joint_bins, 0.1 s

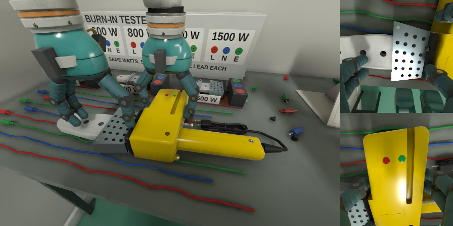R joints 101 17 -94 79 -85 69 -9, 427 84 59, 1 0 -100, 0 -100 0, 79, tips 0 -50 145, 12 46 147, -12 46 147. L joints 74 68 -75 128 -100 77 -9, 343 190 75, 0 -3 -100, 8 -100 3, 90, tips 0 55 146, 12 -53 147, -12 -53 147. Torso joints 481. Base. Head 14 40. Camera 191 20 245, 75 18 -64, 23 -97 0

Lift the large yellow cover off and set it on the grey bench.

128 128 128 128 128 128 128 129 128 128 128 128 128 128 128 128 128 128 128 128 128 128 128 128 182 128 128 128 128 128 128 128 128 128 128 128 128 128 128 128
